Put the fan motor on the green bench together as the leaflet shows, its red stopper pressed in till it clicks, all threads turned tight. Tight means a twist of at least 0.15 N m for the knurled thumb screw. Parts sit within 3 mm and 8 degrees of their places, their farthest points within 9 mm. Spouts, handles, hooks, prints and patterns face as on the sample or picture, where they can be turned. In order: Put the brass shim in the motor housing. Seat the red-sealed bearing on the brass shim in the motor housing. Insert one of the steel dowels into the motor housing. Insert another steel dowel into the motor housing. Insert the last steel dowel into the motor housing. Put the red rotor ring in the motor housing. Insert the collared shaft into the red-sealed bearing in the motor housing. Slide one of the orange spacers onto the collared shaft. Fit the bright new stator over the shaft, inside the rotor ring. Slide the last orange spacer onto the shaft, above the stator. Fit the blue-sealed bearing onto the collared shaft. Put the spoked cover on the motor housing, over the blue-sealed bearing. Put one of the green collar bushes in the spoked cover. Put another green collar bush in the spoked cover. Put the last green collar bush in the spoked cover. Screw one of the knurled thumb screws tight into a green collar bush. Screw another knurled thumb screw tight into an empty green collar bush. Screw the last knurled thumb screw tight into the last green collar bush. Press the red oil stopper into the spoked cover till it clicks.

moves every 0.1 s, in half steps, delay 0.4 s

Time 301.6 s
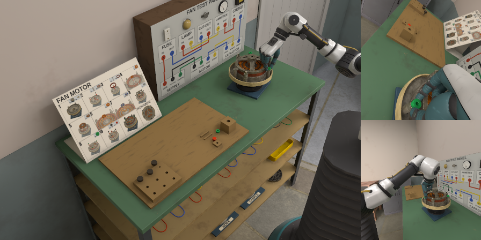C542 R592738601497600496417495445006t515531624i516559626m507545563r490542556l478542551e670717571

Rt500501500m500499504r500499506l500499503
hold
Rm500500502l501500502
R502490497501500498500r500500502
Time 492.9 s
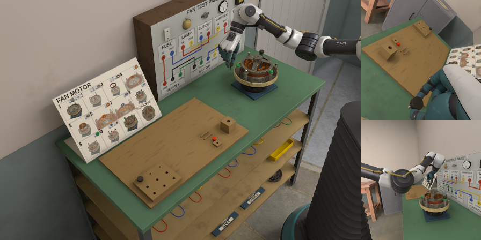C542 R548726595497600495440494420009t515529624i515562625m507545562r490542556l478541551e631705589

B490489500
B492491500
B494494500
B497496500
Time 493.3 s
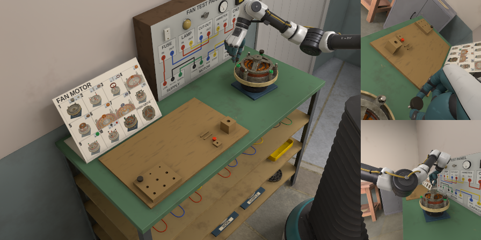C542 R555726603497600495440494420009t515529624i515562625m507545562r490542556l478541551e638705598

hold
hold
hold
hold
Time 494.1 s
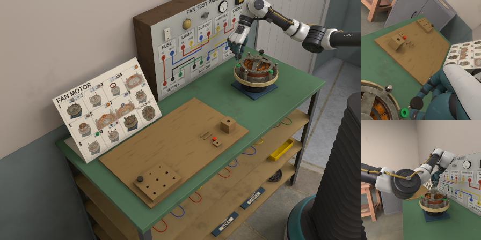C542 R558726608497600495440494420009t515529624i515562625m507545562r490542556l478541551e641705603

R502506501
R503506502502500497500
R502506504
R503506502
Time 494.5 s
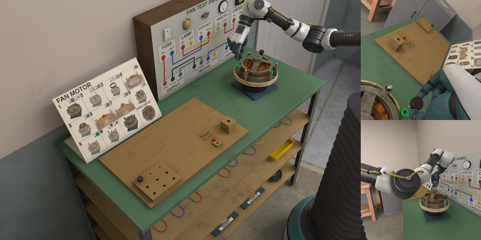C542 R558726608497600495440494420009t515529624i515562625m507545562r490542556l478541551e641705603

R503508499
R503508499501500498500
R503508499
R504508498503500499500
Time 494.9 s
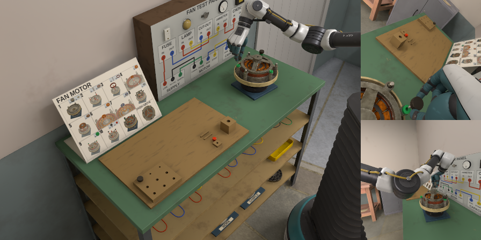C542 R558728609499600496440496420009t515529624i515562625m507545562r489543556l478542551e640705602

R502508497
R502508497503500499500
R504508498503500499500
R504510498504500500500
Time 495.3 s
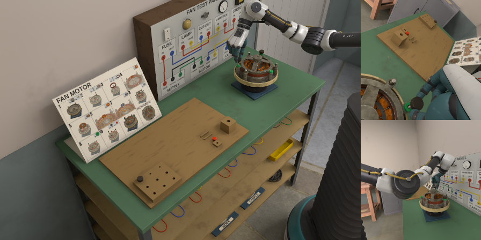C542 R558730609500600497440497420009t515529624i515562625m507545562r489543556l478542551e640706601

R504508498
hold
hold
R501496498
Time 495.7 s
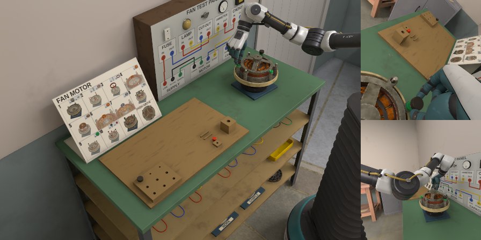C542 R558733609500600498440499420009t515529624i515562625m507545562r489543556l478542551e640707601

hold
hold
hold
hold
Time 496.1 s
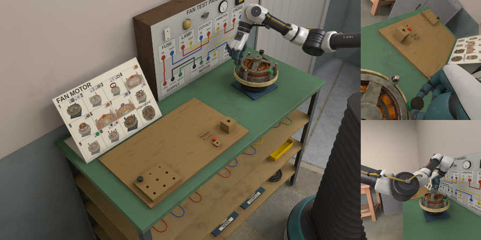C542 R558734609499600500440499420009t514529624i515562625m507545562r489543556l478542551e641708601

hold
hold
Rt502514496
Ri502488496
Rt501506499i501494499
Rt499500500i500501500
Rt500498500i500502500
Rt500497500i500503500
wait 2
Ri500503500m500499505r500498503l501498504
Rm500498507r501497504l500499503
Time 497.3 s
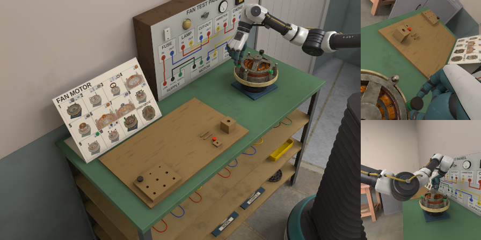C542 R558734609500600500440500420012t515527624i515564625m507545562r489543556l478542551e640708601

R508494502m500499508r500498506l501498506
R513492510m500498504l500499503
R512492515m500499503r500500503
R502496515m500500502r500500502l500500502
R498496518r500500502
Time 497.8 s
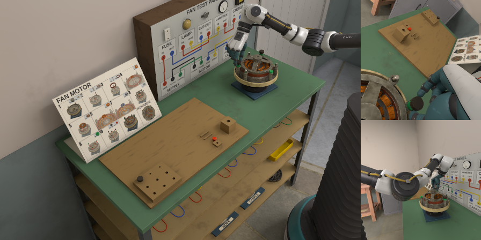C542 R558734609500600500440500420015t515525624i515568626m507543568r490540559l478541554e640708601

R499496521i500494499m499501502r500500502
R494498510r500500502l501500501
R479498492i500492498
R473498472l501500501
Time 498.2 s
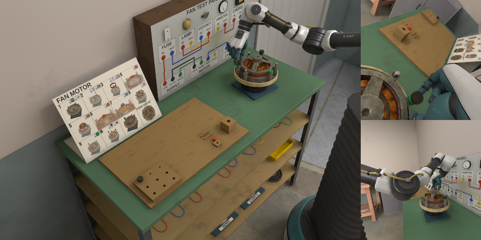C542 R559734612500600500440499420017t515525624i515572626m507542572r490540563l478539557e641707602

R478496459i500499500
R496496465i500502501
R513496482
R522496495
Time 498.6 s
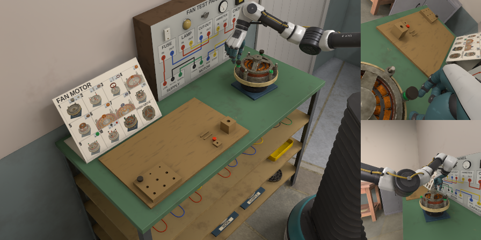C542 R557734614500600499440499420015t515525624i515568625m506543574r490540566l479539559e637705600

R525496494500500500500
R522496488t505502500
R519496481
R512496477t505504500
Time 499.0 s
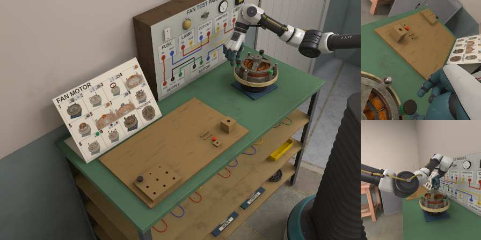C542 R554734608500600500440500420016t512524624i515568625m506543574r490540566l479539559e636707598

R506496475t504505500
R511496486t503506500
R526496504t502507499
R532496524t500506499
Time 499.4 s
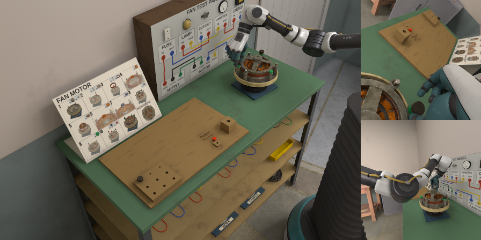C542 R559734607500600500440500420019t514522625i515568625m506543574r490540566l479539559e641709601

R526496535t498500500
R510496530t498498500
R493496512t498497500
R482496503
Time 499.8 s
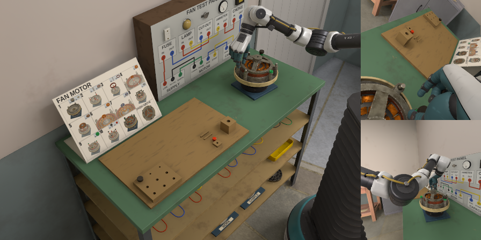C542 R562734606500600500440500420013t518527624i515568625m506543574r490540566l479539559e645709603

R478496505
R481496512i499497499
R488496516i499495499
R496496518i499494499
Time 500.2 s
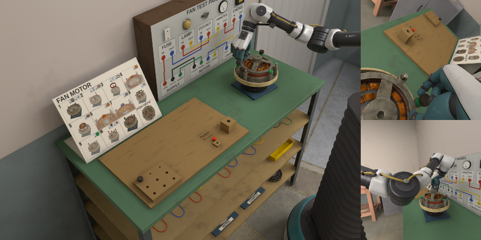C542 R563734610500600500441500420015t516526624i516570626m506543574r490540566l479539559e647707605

R502496520i500493499
R494496510i500492499
R479496492
R473498472i501493499
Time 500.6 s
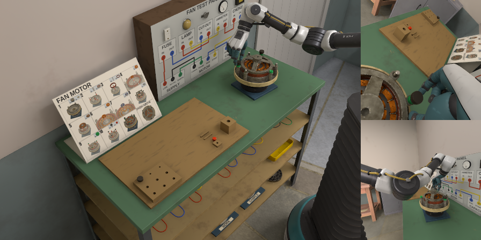C542 R559734612500600499440499420017t515525624i515572626m506543574r490540566l479539559e641707602

R478498459i500500499
R496496465i500503500
R513496482
R522496495
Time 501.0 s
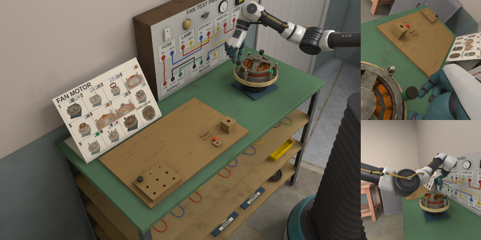C542 R556734614500600500440500420014t515525624i515565625m506543574r490540566l479539559e637705600

R525496494t503502500
R522496488t504502500
R517496480
R510496476t505504500
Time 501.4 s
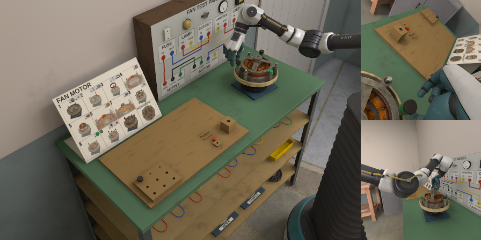C542 R555734609500600500440500420016t512524624i515567625m506543574r490540566l479539559e636707598

R506496475
R513496487t503507499
R526496504t501508499
R532496524t500505499
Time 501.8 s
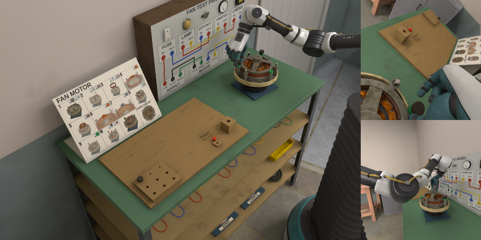C542 R558734607500600500440500420019t513522625i515567625m506543574r490540566l479539559e641709601

R525496536t498499500
R510496530
R493494512t498497500
R483496504
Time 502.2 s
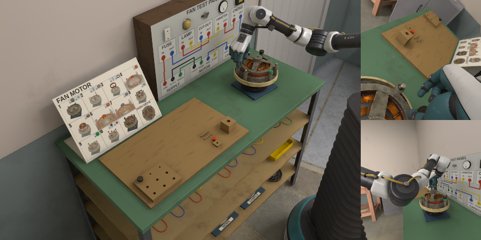C542 R562734606500600500440500420013t518528624i515567625m506543574r490540566l479539559e645710603

R478496505i499498500
R481496512
R488496516i499495499
R493496519
